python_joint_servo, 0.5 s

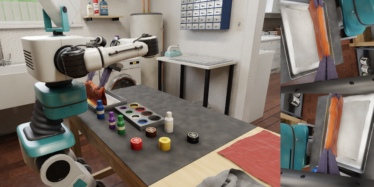R joints 97 11 -92 98 -58 83 -1, 280 51 123, -43 12 -90, 90 -4 -44, 2. L joints 99 60 -95 117 -59 99 -32, 288 231 124, -44 -11 -89, -90 5 44, 2. Torso joints 321. Base. Camera -216 -977 448, 57 76 -31, 79 -61 -3
right.servo_j([1.690, 0.186, -1.603, 1.713, -1.004, 1.444, -0.010])
right.gripper.move(0.002)
left.servo_j([1.723, 1.044, -1.654, 2.036, -1.028, 1.730, -0.566])
left.gripper.move(0.002)
torso.move(0.321)
base.move(0.000, 0.000, 0.000)

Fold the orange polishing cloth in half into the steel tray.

right.servo_j([1.642, 0.175, -1.646, 1.595, -1.011, 1.459, -0.128])
right.gripper.move(0.000)
left.servo_j([1.666, 0.975, -1.685, 1.907, -1.069, 1.714, -0.644])
left.gripper.move(0.005)
torso.move(0.319)
